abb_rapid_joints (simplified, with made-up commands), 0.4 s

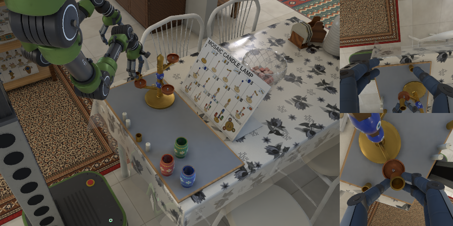R joints -46 21 73 -17 -64 -163, 491 145 918, -3 -18 -98, -86 -49 12, 19, tips 0 -18 145, 12 18 146, -12 16 146. L joints 24 -1 112 22 -78 147, 483 359 988, 0 0 -100, 98 -19 0, 66, tips 0 42 146, 12 -41 146, -12 -41 147. Torso joints 757. Base. Camera -51 -923 1892, 40 57 -72, 84 -54 3
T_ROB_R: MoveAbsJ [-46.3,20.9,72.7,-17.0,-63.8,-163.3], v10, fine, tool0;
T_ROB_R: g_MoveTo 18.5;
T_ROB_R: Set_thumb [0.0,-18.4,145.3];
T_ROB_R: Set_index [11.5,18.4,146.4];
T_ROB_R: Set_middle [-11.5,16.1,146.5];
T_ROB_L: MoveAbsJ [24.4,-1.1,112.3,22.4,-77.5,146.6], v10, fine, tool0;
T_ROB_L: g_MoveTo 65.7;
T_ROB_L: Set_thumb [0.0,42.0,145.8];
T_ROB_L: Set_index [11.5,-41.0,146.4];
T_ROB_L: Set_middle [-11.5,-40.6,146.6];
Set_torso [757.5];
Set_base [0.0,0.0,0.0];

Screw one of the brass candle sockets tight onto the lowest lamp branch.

T_ROB_R: MoveAbsJ [-46.1,20.9,72.6,-16.9,-63.6,-163.4], v10, fine, tool0;
T_ROB_R: g_MoveTo 3.6;
T_ROB_R: Set_thumb [0.0,-9.8,142.7];
T_ROB_R: Set_index [11.5,10.4,144.2];
T_ROB_R: Set_middle [-11.5,9.9,144.3];
T_ROB_L: MoveAbsJ [24.2,-1.1,112.4,22.3,-77.5,146.7], v10, fine, tool0;
T_ROB_L: g_MoveTo 66.0;
T_ROB_L: Set_thumb [0.0,42.0,145.9];
T_ROB_L: Set_middle [-11.5,-41.0,146.6];
